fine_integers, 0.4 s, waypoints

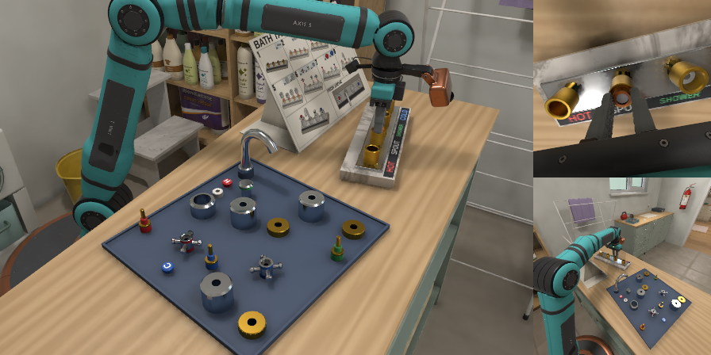R 815 -52 85, 0 0 -100, 32 95 0, 22. Base. Camera 567 -1078 652, -2 82 -58, 100 2 -1
81480,-5204,8524,-5033,-30991,-45,2242,0,0,0

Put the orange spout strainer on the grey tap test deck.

81488,-5239,8447,-5033,-30983,-43,3842,-3,1,-1
